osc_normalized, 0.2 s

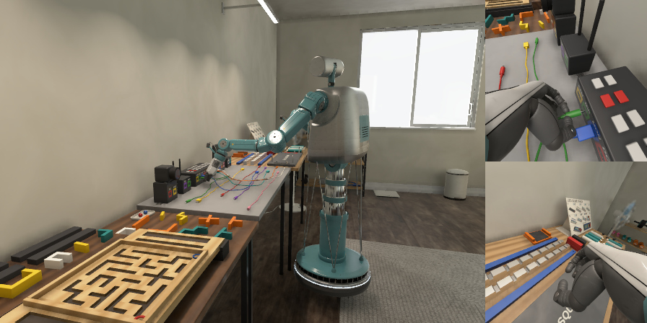R 541 -235 188, 33 27 -90, 64 -77 0, 9, tips 18 30 106, 18 64 108, 6 43 74. L 513 607 30, 62 -11 -78, 41 -80 44, 1, tips 17 -35 106, 20 -56 108, 6 -46 62. Base. Camera -669 1860 436, 59 -79 -18, -80 -59 0

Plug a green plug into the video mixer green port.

[0.000, 0.000, 0.000, 0.000, 0.000, 0.000, 0.81, 0.000, 0.000, 0.000, 0.000, 0.000, 0.000, 0.000, 0.000, 0.000, 0.006, 0.001, 0.001, -0.004, 0.010, 0.012, 1.00, 0.008, -0.028, -0.016, 0.002, 0.025, -0.019, 0.000, 0.000, 0.000, 0.000, 0.000, 0.000]
